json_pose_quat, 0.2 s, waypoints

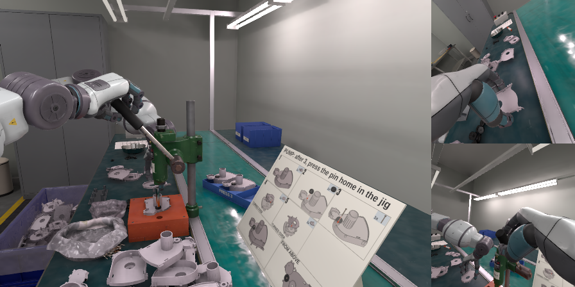R 683 -162 1140, 22 76 -61, 71 30 64, 19, tips 22 48 150, 31 86 156, 5 89 157. L 782 181 819, 1 0 -100, 31 -95 0, 67, tips 21 -14 153, 34 -100 155, 9 -101 155. Base. Camera 724 -904 1231, 26 94 -23, 96 -27 1
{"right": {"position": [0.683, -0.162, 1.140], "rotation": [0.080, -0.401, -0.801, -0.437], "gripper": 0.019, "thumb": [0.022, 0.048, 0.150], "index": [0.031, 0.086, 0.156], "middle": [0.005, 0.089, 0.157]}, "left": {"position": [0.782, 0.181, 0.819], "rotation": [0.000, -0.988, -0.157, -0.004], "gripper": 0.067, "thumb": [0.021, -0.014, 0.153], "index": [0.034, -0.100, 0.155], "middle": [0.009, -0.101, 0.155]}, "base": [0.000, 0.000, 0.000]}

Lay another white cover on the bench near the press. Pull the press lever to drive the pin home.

{"right": {"position": [0.674, -0.161, 1.133], "rotation": [0.088, -0.399, -0.805, -0.430], "gripper": 0.004, "thumb": [0.024, 0.059, 0.146], "index": [0.030, 0.063, 0.149], "middle": [0.006, 0.071, 0.152]}, "left": {"position": [0.781, 0.181, 0.821], "rotation": [0.004, -0.988, -0.155, -0.005], "gripper": 0.052, "thumb": [0.022, -0.024, 0.152], "index": [0.033, -0.095, 0.154], "middle": [0.009, -0.096, 0.154]}}
